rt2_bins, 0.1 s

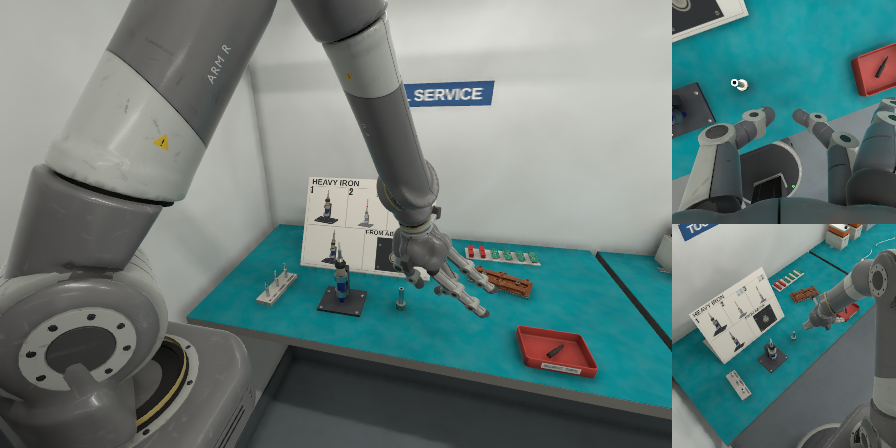R 525 -307 148, 31 -19 -93, -40 -91 5, 23, tips 0 -24 175, 30 122 159, 0 22 178, -30 124 157. Base. Camera -97 -284 590, 87 26 -43, 26 -96 -5

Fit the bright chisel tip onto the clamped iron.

0 129 145 131 127 125 128 215 128 128 128 128 128 128 128 128 128 128 128 128 128 128 128
